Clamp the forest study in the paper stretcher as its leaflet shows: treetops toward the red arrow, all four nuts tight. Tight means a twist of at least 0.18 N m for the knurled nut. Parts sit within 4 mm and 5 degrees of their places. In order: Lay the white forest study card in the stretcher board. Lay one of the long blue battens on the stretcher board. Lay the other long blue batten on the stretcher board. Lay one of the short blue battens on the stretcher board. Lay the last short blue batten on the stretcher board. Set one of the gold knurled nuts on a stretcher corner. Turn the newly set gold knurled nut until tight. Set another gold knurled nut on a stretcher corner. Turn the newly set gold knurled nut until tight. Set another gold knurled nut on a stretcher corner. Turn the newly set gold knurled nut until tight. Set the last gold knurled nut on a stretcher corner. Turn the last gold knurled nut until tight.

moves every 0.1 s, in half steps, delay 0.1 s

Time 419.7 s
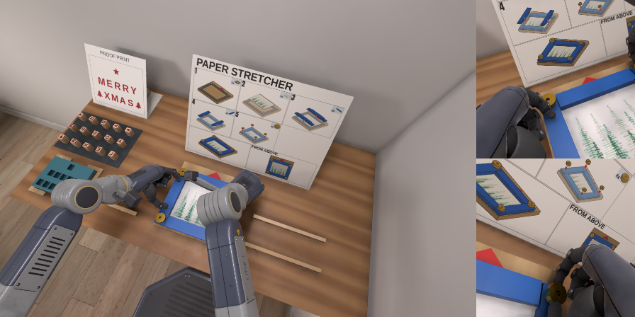C562 R508659305500600500557500582009t516531607i520565609m507545570r490541562l478541556e509616206 L458656304540590486468500405046t515495623i515411624m507457574r490460566l479461559e404614214

Rt501497499i499502499 Lt497505500
Rt501496500i500504500
Rt498498500i502503500
Rt493499500i507501500 Li499499500
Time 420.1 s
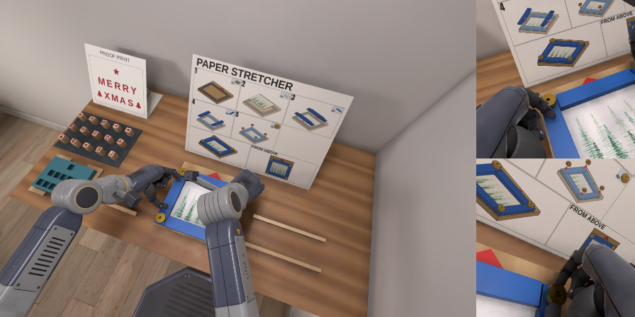C562 R508659305500600500557500582014t518527606i518567608m507545570r490541562l478541556e509616206 L458656304540590486468500405046t515495623i515412625m507457574r490460566l479461559e404614214

Rt488502500i511497500
Rt488503500i512495500
Rt493504500i507495500 Li500498499
Rt499506499i500494499 Lt497504500
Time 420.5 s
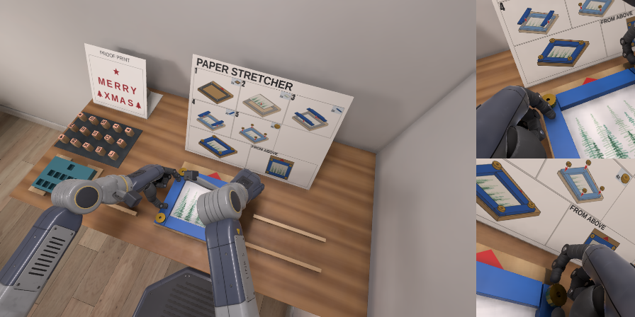C562 R508659305500600500557500582013t507528606i529566609m507545570r490541562l478541556e509616206 L458656304540590486468500405046t515495623i515412625m507457574r490460566l479461559e404614214

Rt504508499i496492498
Rt505508499i495492498 Li499498500
Rt505505499i496495498
Rt505504498 Lt496504500
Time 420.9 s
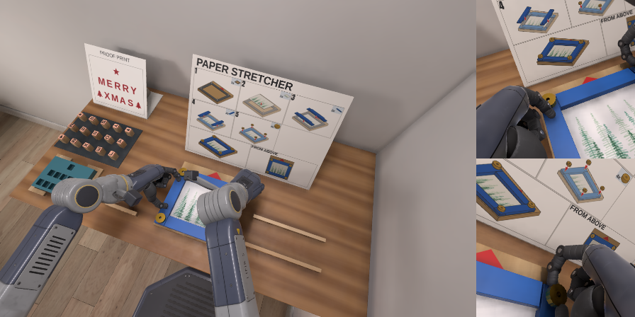C562 R508659305500600500557500582005t506533607i529560608m507545570r490541562l478541556e509616206 L458656304540590485468499405046t515495623i515411624m507457574r490460566l479461559e404614214

Rt506503498i495496498
Rt507503498
Rt508503498i494496497
Rt508503497i494495497
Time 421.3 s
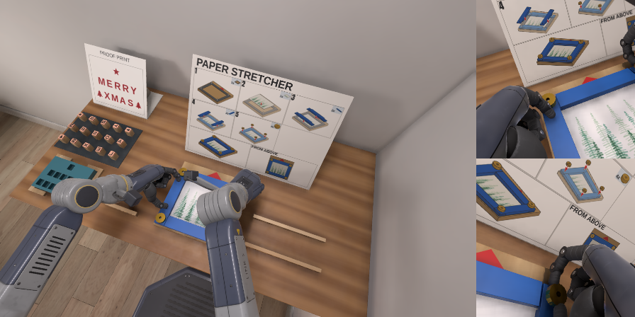C562 R507659305500600500557500582006t508533607i526562609m507545570r490541562l478541556e509616206 L458656304540590485468499405046t515494623i515411624m507457574r490460566l479461559e404614214

Rt508503497
Rt507504497i496493497
Rt506504497i498493497 Li498499500
Rt502498499i498501499
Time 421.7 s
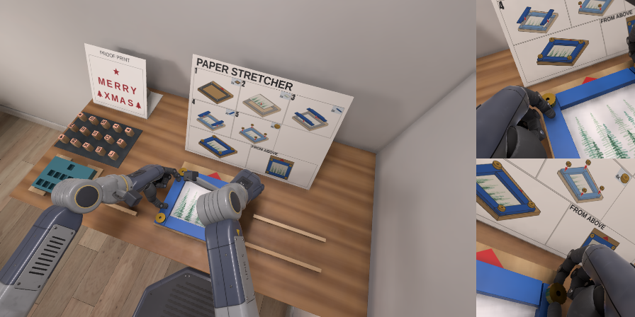C562 R507659305500600500557500582010t516531607i519565609m507545570r490541562l478541556e509616206 L458656304540590485468499405046t515494623i515411624m507457574r490460566l479461559e404614214

Rt501496499i500504499
Rt499497499
Rt495498500i505502500
Rt490501500i510499500
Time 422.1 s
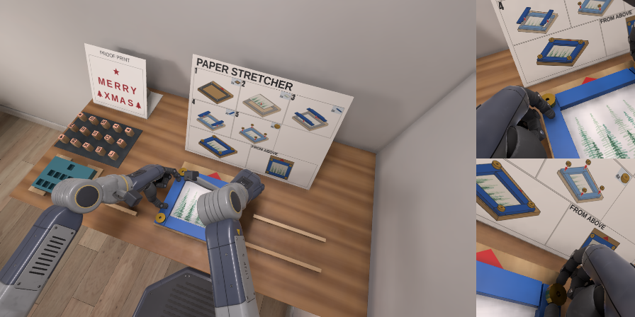C562 R508659305500600500557500582015t518527606i518568608m507545570r490541562l478541556e509616206 L458656304540590485468499405046t515494623i515411624m507457574r490460566l479461559e404614214

Rt487503500i512496500
Rt490504500i509495500 Lt496505500
Rt496505500i503494500 Li499498500
Rt503507499i498492499 Li499498501
